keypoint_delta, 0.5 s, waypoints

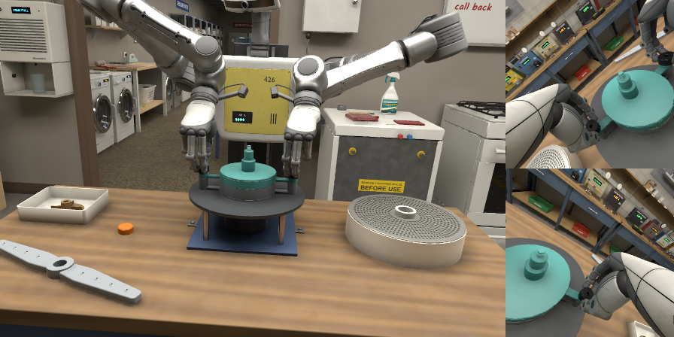R -108 269 838, 1 100 1, -22 1 -97, 18, tips 15 32 134, 26 66 136, 6 65 135, -11 46 60. L 103 268 825, 1 100 1, 22 -1 97, 18, tips 15 -31 134, 26 -64 136, 6 -65 136, -11 -46 60. Base. Camera 1245, 1 31 95, 100 -4 0

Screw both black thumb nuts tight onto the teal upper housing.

R502500500510501473487501527t501523493i497486495m500490496r500499500 L503502500511500472487500527t500479494i498511496m500512495r500501501
